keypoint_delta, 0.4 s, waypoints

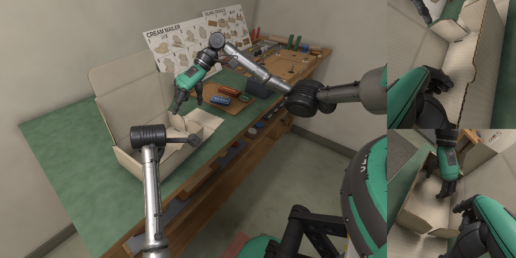R -23 369 546, -10 100 -1, -79 -8 -61, 65, tips 15 -8 124, 15 100 125, 6 44 74, -10 40 68, -21 39 59. L -121 460 393, -15 99 0, 11 2 -99, 69, tips 14 -3 124, 21 -87 125, 4 -86 125, -12 -89 121, -28 -91 108. Base. Camera 477, -1 65 76, 100 1 0

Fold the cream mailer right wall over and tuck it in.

R538519552500498500491500549t500506501i500495501m500500500r500501498l500500500 L497520500501499500502502491t501496500i500500501m500499500r500500500l500499500 B500500500
